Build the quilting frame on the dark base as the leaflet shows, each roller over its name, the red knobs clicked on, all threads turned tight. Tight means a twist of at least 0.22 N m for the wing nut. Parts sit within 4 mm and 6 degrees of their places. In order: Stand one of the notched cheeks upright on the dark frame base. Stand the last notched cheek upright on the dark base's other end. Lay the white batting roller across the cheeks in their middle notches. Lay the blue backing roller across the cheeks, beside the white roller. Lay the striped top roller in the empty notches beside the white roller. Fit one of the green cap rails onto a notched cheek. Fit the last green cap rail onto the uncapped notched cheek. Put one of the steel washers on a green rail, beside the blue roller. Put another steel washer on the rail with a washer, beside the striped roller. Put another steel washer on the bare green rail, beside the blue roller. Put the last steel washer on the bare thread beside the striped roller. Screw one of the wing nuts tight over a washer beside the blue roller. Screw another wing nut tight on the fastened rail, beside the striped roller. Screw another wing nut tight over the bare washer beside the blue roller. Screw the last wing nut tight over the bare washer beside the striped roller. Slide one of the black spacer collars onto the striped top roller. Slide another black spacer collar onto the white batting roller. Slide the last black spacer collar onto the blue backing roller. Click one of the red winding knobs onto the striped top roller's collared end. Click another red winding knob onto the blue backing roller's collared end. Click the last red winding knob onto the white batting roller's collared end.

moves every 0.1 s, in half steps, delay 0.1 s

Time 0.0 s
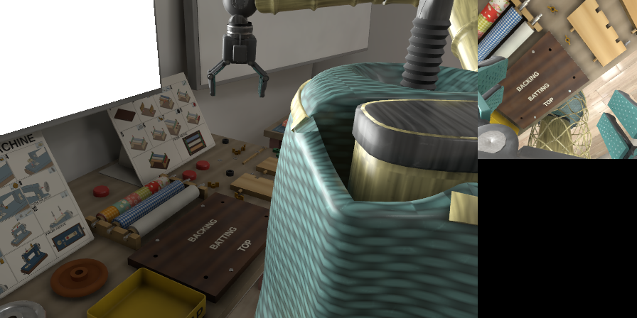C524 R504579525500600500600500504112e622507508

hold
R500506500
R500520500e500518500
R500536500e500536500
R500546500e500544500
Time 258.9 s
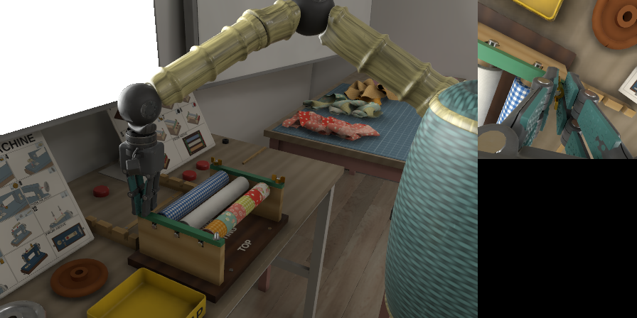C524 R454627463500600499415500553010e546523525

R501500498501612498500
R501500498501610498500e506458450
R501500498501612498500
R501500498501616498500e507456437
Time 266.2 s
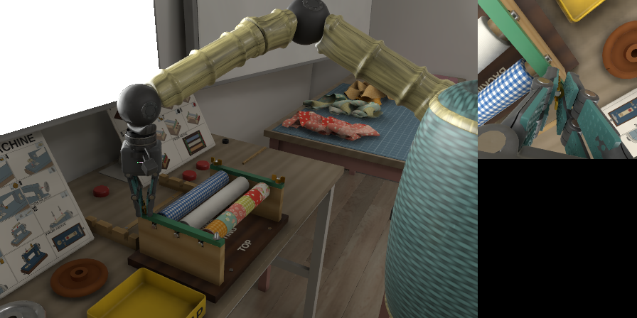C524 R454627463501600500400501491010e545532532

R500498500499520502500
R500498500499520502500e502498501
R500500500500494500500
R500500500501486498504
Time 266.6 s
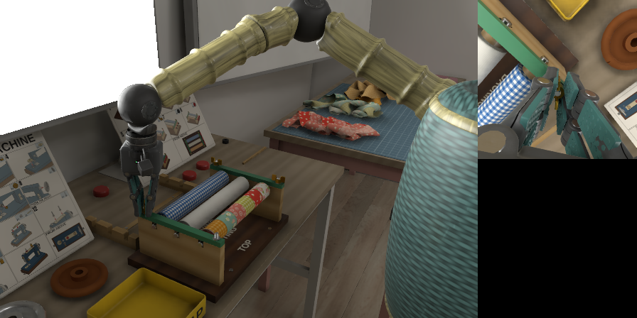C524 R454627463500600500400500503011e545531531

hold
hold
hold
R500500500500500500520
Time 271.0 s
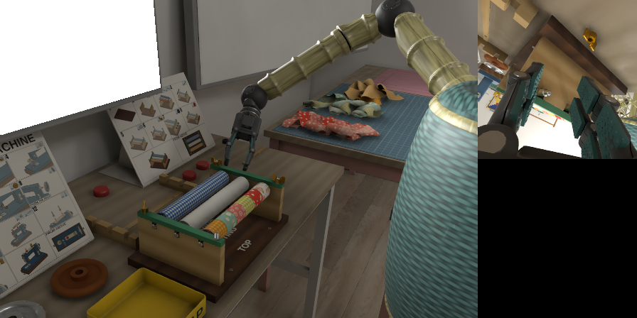C524 R508638544474559424597515478045e622534591

R516540488488542481500e531514514
R509536489492532486500
R501532487495516493500
R497526489499506497500
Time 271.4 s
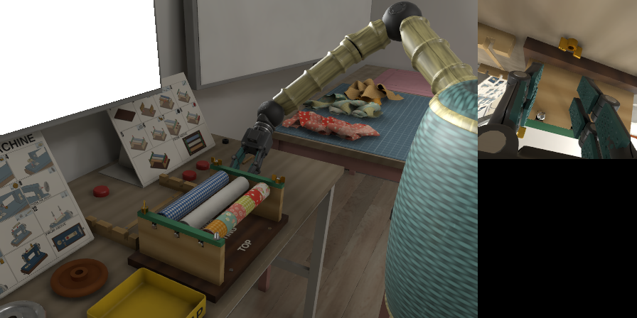C524 R511646541460557429587500451045e626538593

R497512494500502500500
R499500497
hold
hold
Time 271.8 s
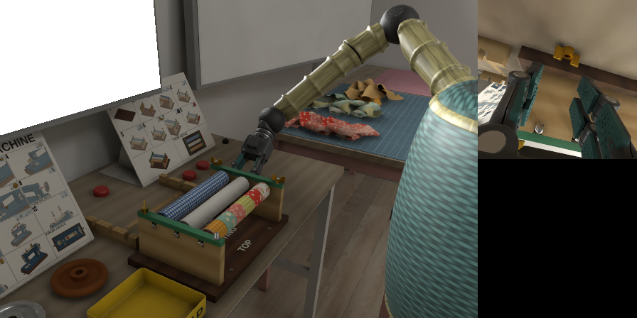C524 R511649540459557429587500450045e625539593

hold
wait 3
R498514492
R496530486500502500500
R495536485
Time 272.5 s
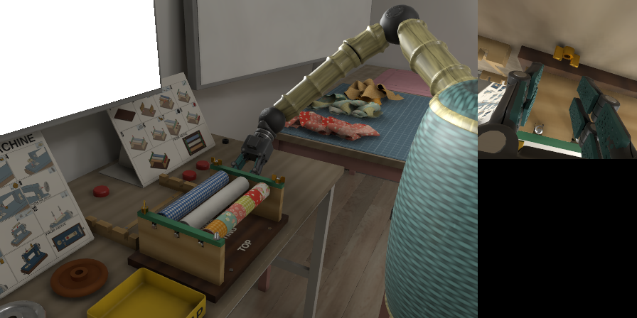C524 R510651539459557429587500450045e624541594

R494530487
R496516491
R498504496
hold
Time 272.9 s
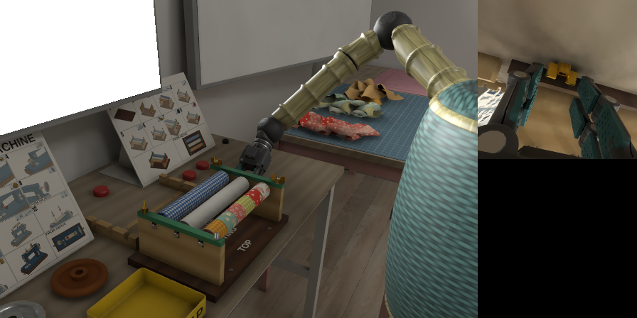C524 R509656537459557429586500450045e622543594

R500500500500500500463
hold
hold
hold
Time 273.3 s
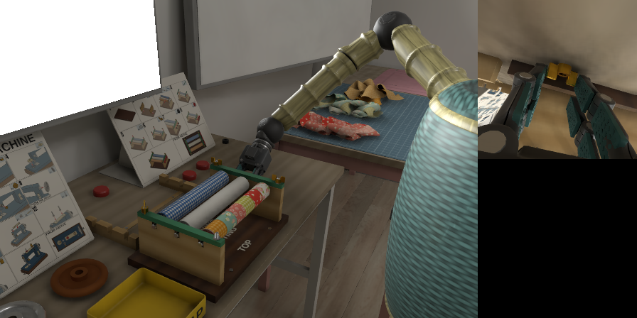C524 R509656537459557429586500450035e622544594

hold
hold
R503482506
R509462512
R522438510
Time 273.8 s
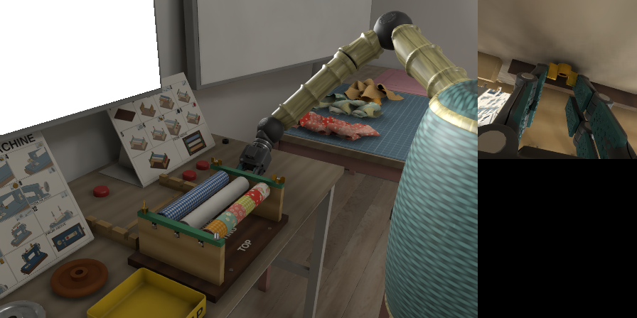C524 R510654538458557429586500449034e624541594

R530420504500496500500e546448485
R529404494501494498500e550436478
R525396480501494498500
R507400456
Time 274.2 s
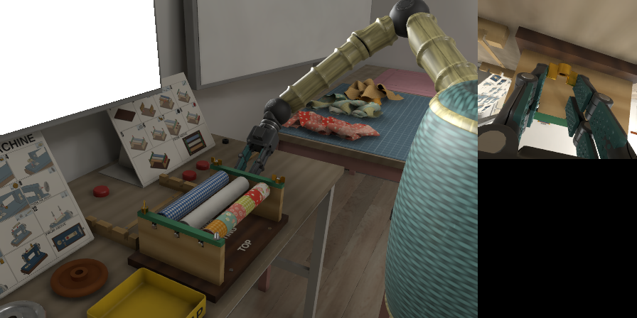C524 R516635538460557429587500451034e635527589

R488410428500496500500
R474424413
R469434406
R471448400497498501500
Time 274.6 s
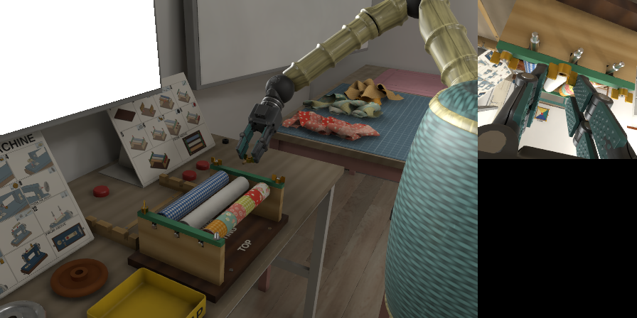C524 R513618525462558428588500453034e633517583

R471460395497496501500e457476475
R474474390e450482478
R476484386500496500500e444486477
R480490384e438490475
